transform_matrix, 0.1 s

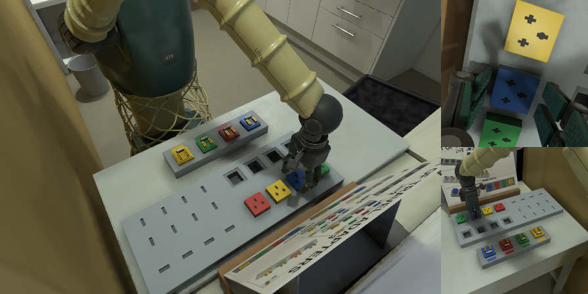R 813 74 58, -1 0 -100, -100 4 1, 64. Camera 1062 -315 705, -55 32 -77, 55 84 -4
matrix: -0.037 -0.999 -0.011 0.813 -0.999 0.037 -0.002 0.074 0.003 0.010 -1.000 0.058; gripper: 0.064

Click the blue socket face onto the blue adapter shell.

matrix: -0.037 -0.999 -0.009 0.813 -0.999 0.037 -0.002 0.074 0.002 0.009 -1.000 0.051
